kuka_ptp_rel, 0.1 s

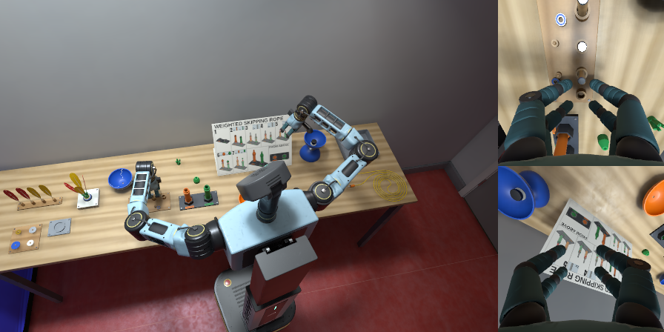R joints 99 75 -86 105 -87 86 97, 492 -345 322, 24 10 -97, -39 92 0, 42, tips 19 -29 131, 19 29 131, -19 29 131, -19 -29 131. L joints 59 47 -68 69 -109 81 7, 545 347 79, 0 0 -100, 98 -21 0, 23, tips 19 20 131, 19 -20 131, -19 -20 131, -19 20 131. Torso joints 768. Base. Camera -336 275 1541, 49 -25 -84, -39 -92 4

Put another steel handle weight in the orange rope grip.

R: GRIP(41.7)
L: PTP_REL {A1 -0.35, A2 -0.45, A3 -0.16, A4 -0.76, A5 -0.15, A6 -0.65, A7 -0.24}
L: GRIP(22.8)
